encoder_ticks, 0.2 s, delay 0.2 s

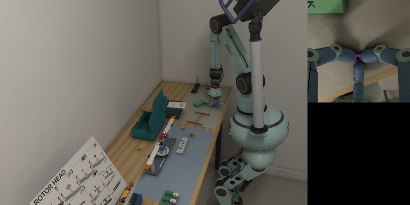R joints 44 31 139 44 7 66, 196 -229 3, -1 0 -100, -90 -44 1, 12, tips 0 -15 132, 11 6 132, -13 7 132. Torso joints 271. Base. Camera -67 1576 1040, 32 -81 -48, -94 -34 -6
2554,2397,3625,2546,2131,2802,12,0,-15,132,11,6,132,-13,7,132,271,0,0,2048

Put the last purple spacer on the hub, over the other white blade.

2554,2392,3627,2530,2133,2795,0,0,-11,130,7,4,129,-8,5,129,271,0,0,2048
